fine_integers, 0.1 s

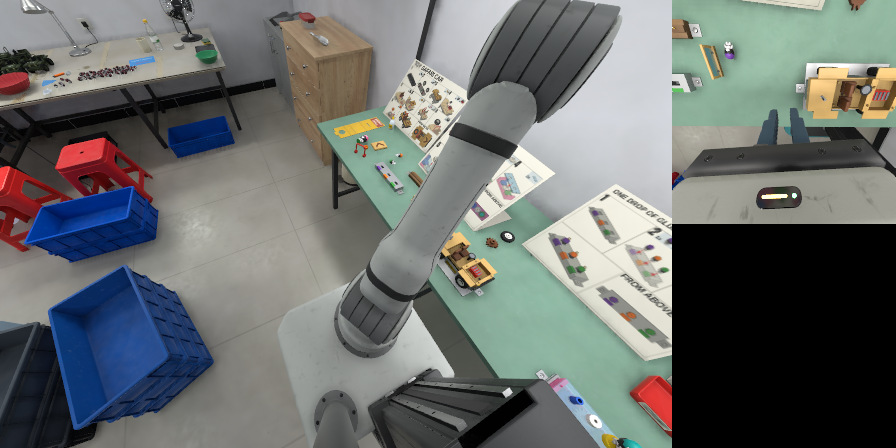R 257 -416 165, 0 0 -100, -100 -9 0, 17. Base. Camera -15 120 757, 51 -24 -83, -42 -91 0
25668,-41646,16467,23176,-21202,90,1684,0,0,0

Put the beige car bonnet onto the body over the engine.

25904,-41657,16374,23168,-21178,33,1684,2691,8,22
